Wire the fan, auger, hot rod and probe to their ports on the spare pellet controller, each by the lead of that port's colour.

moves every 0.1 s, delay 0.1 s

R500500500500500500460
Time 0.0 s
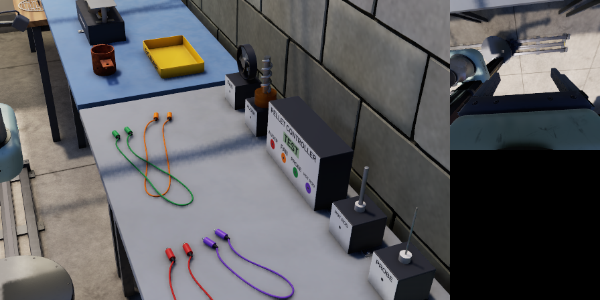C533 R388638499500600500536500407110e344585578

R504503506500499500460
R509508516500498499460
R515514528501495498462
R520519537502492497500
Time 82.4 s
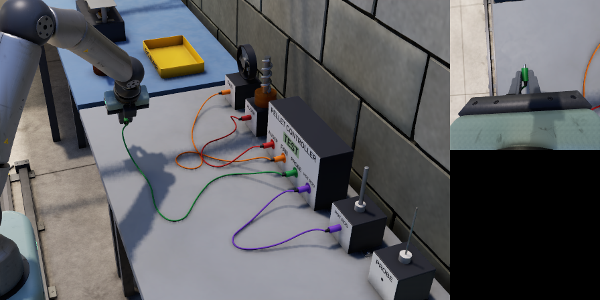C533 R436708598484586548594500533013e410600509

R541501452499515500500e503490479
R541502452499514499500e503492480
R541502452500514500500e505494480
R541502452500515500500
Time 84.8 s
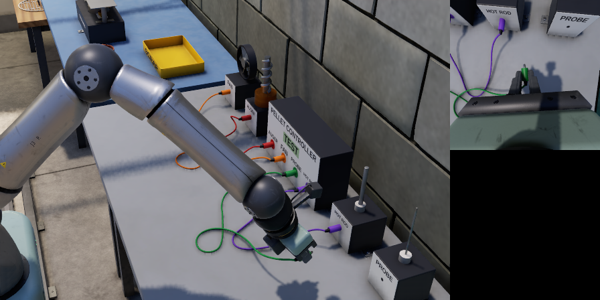C533 R547711468541587526552501415013e449612475

R539511475499510499500
R534513486499507499500
R525511496500504499500
R517509501500503500500
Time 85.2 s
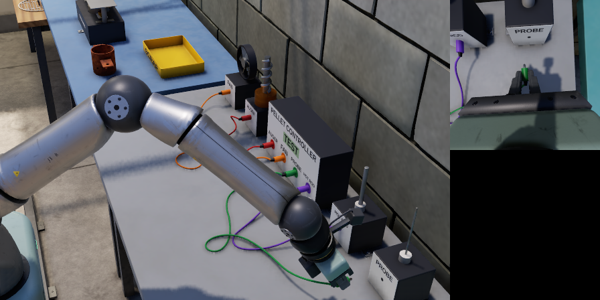C533 R564716456545587519538500408013e461625472

R509506502
R505503502
R502500501
hold
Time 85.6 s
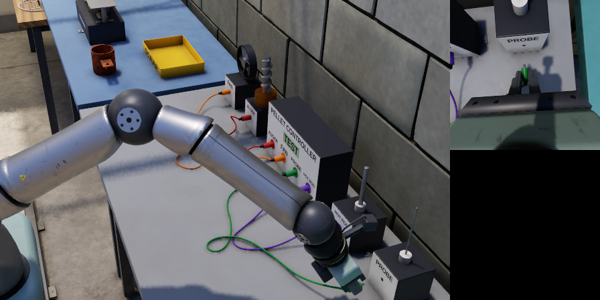C533 R569718456546587518536500407013e464630473

hold
hold
hold
R507499502
R514498504500500499500
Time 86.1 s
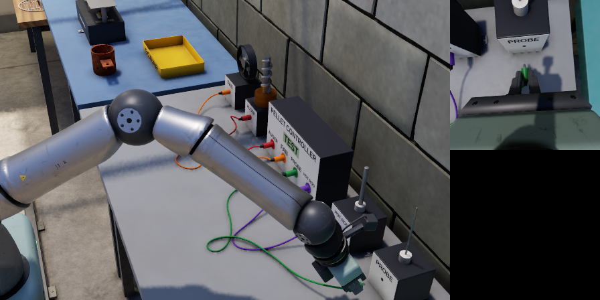C533 R569718457546587518536500407013e464630473

R517499505
R516499505
R513500504
R510500503
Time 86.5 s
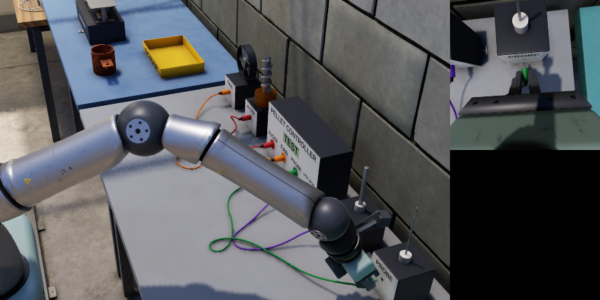C533 R576718459546587518536500407013e467636473

R507500503
R506500503
R507500503501500499500
R509500504
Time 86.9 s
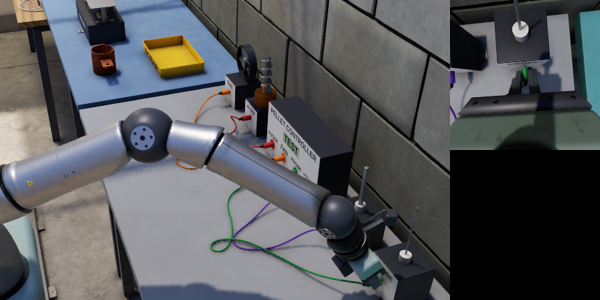C533 R579718460546587518536500407013e469639472

R509499504501500498500
R509499504
hold
hold
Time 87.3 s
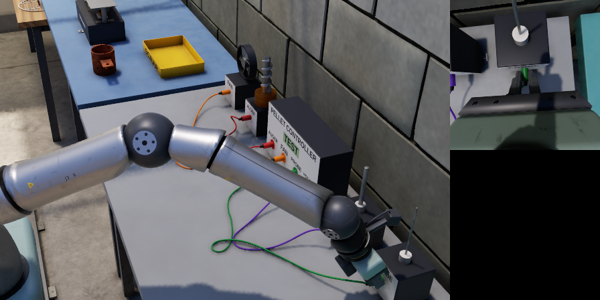C533 R580718460546587518536501407013e470642472

R503500502e501501504
R500500500500500499500e499499505
R499500500e500499502
hold
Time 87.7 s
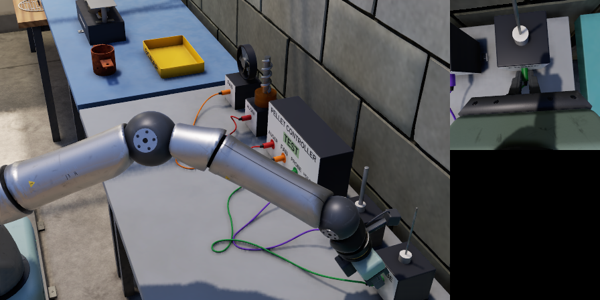C533 R580718460546587518536500407013e470641473

hold
hold
R499500500500500501519
hold
hold
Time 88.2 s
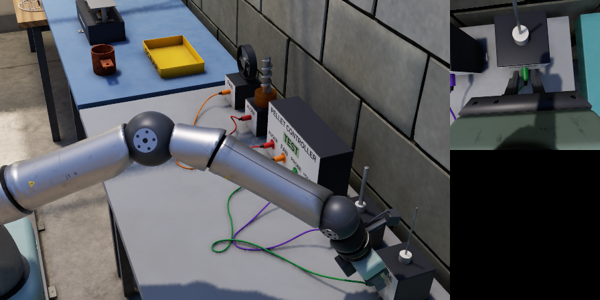C533 R580718460546587518536500407032e470642473

hold
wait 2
R495492498
R489482496
R483473494
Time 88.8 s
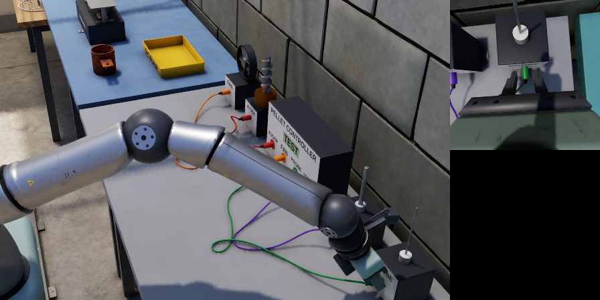C533 R579716460546587518536501407032e469640473

R478469492
R473466490
R471466489
R470467489
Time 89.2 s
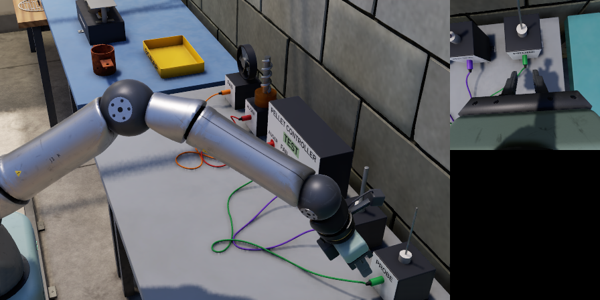C533 R568702456546587518536500407032e461626473

R469469488
R470471489
R474475490
R480481492
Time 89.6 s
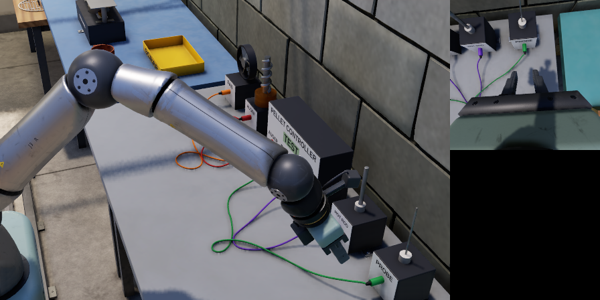C533 R555688451546587518536500407032e449611472

R486487495
R493493498
hold
hold
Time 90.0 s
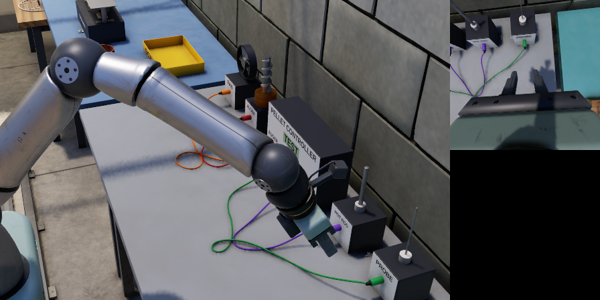C533 R550683449546587518536500407032e443606471

hold
hold
hold
hold
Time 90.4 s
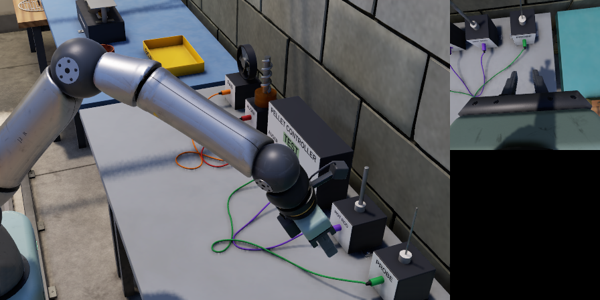C533 R550683449546587518536501407032e443606471

hold
hold
hold
hold
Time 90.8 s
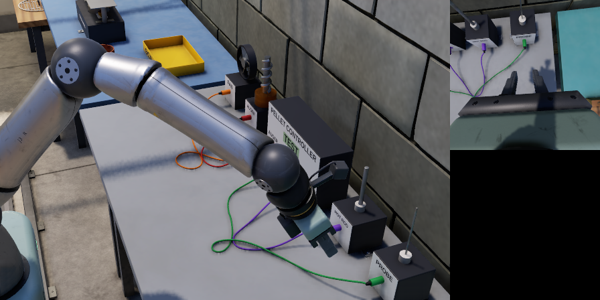C533 R550683449546587518536501407032e443606471

done
